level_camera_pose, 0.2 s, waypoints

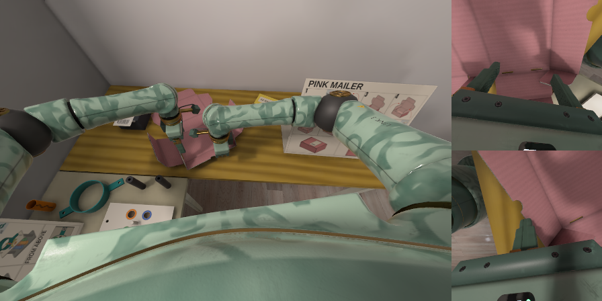R -21 541 279, 0 100 0, -18 0 98, 0. L -178 520 327, 1 100 -5, 19 -6 -98, 95. Base. Head -8 62. Camera 1379, 0 88 47, 100 0 0
R495635320500600500482500598000 L455630332501600495519494402095 B500500500 E500500

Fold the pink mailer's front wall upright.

L456631328502600494519494402095
